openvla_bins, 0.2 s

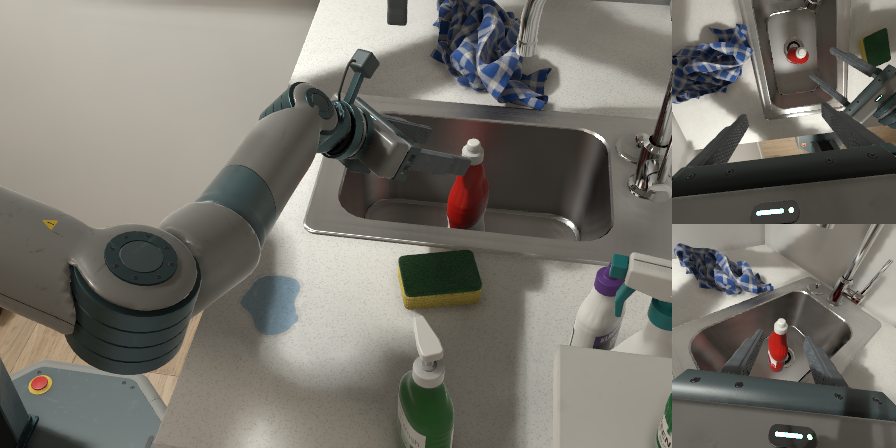R 139 -99 1172, 70 6 71, 56 57 -60, 70. L 89 -310 1149, 3 72 70, -18 69 -70, 128. Camera 1001, -3 -71 -70

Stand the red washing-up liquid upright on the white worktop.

129 127 131 130 128 126 140 128 128 128 128 128 128 255
